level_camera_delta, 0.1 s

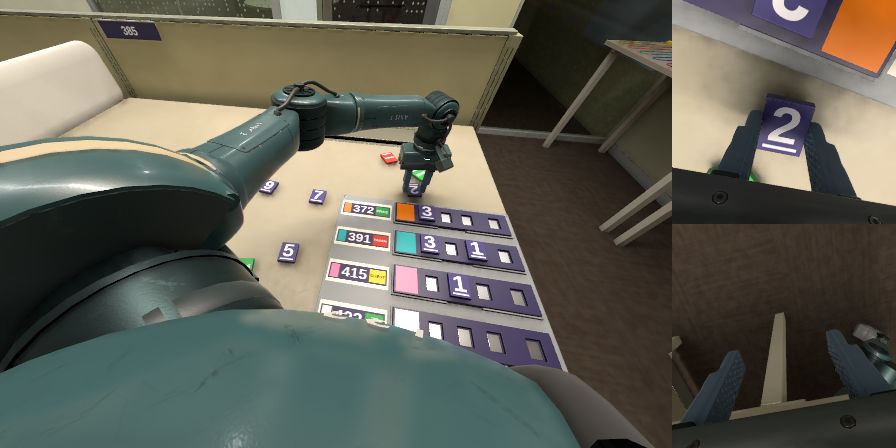R 570 346 110, 1 100 0, -18 0 -98, 72. L 215 434 504, 1 100 0, -100 1 5, 37. Base. Head 42 49. Camera 457, 0 76 65, 100 0 0

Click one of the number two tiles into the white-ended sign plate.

R500500500 L500470494500495500463 B500500500 E499500
